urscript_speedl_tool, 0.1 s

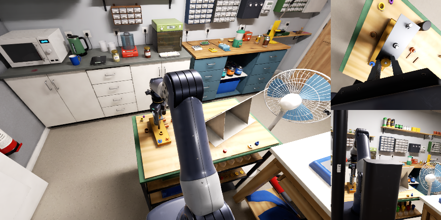R -40 601 593, 0 100 -1, 43 1 90, 30. Base. Camera 759, 0 68 73, 100 0 0

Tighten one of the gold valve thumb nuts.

speedl(in_tool([0.000, 0.000, 0.000, 0.00, 0.00, 0.00]), a=5)
rq_move(164)
set_base([0.000, 0.000, 0.00])
